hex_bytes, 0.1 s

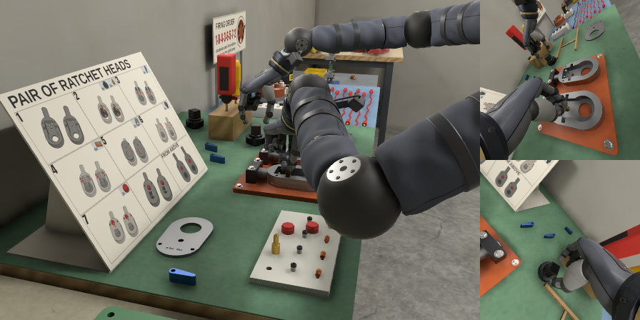R 41 351 1186, -1 100 0, -100 -1 -2, 23, tips 15 20 125, 15 73 126, 6 43 74, -10 40 66, -22 40 59. L 104 373 915, -3 99 11, 22 11 -97, 0, tips 15 -46 123, 24 -53 125, 6 -51 124, -10 -42 59, -21 -40 54. Base. Camera 422, 0 37 93, 100 0 0

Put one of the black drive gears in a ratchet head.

7FE7FD832800800800C22800800800800800800800800800800800800800800800800800800800800800E827F785F8147FE7BE8038017CF80980080080080180D802800800800
